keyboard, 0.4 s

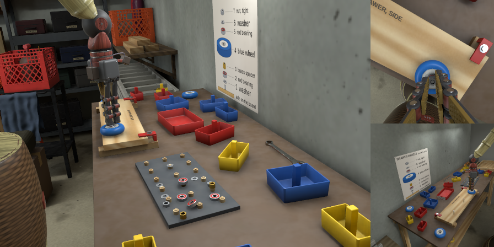R -252 297 1006, 0 100 0, 72 0 -69, 12. Base. Camera 387, -2 31 95, 100 7 0

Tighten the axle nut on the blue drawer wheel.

> s1 z15
